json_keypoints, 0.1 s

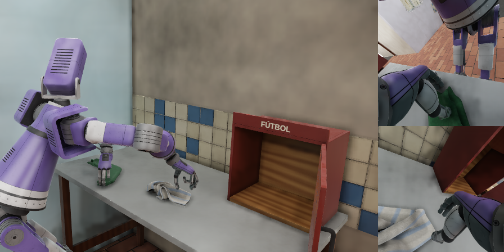R 502 -341 83, -1 1 -100, 84 -55 -2, 47, tips 15 15 125, 23 78 125, 6 78 125, -10 40 66. L 307 75 21, 2 4 -100, 55 83 5, 54, tips 16 -12 124, 24 -80 125, 6 -81 126, -10 -40 66. Base. Camera -400 -1351 695, 65 72 -23, 75 -66 3
{"right": {"points": [503.6, -341.8, 202.8, 474.0, -322.1, 83.3, 530.2, -359.1, 82.2], "thumb": [15.0, 15.4, 124.7], "index": [23.3, 78.0, 125.2], "middle": [6.4, 77.6, 125.2], "ring": [-10.2, 40.4, 66.1]}, "left": {"points": [304.0, 69.2, 140.8, 327.1, 105.3, 22.7, 286.2, 43.8, 19.1], "thumb": [15.5, -11.9, 124.4], "index": [23.6, -80.5, 125.3], "middle": [6.0, -81.3, 125.5], "ring": [-9.9, -39.8, 66.5]}, "base": [0.0, 0.0, 0.000]}

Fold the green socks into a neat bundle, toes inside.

{"right": {"points": [503.7, -341.9, 202.7, 474.1, -322.2, 83.3, 530.3, -359.1, 82.2], "thumb": [15.4, 15.3, 124.5], "middle": [6.4, 77.5, 125.2], "ring": [-10.2, 40.7, 65.8]}, "left": {"points": [303.6, 69.9, 132.6, 324.8, 102.9, 14.4, 287.9, 47.5, 11.1], "thumb": [14.5, -15.8, 124.4], "index": [23.6, -75.5, 125.3], "middle": [6.0, -76.4, 125.5], "ring": [-9.9, -39.8, 65.9]}}
